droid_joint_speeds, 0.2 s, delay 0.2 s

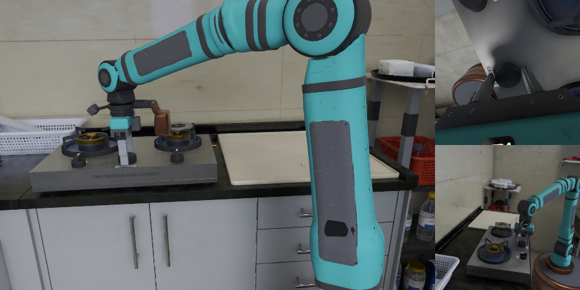R joints -50 3 104 0 73 142, 462 470 86, 0 0 -100, 100 -4 0, 58. Camera -461 302 402, 95 -9 -30, -10 -99 -2

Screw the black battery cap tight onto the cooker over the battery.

[0.00, -0.12, -0.17, 0.00, 0.29, 0.00, 0.48]
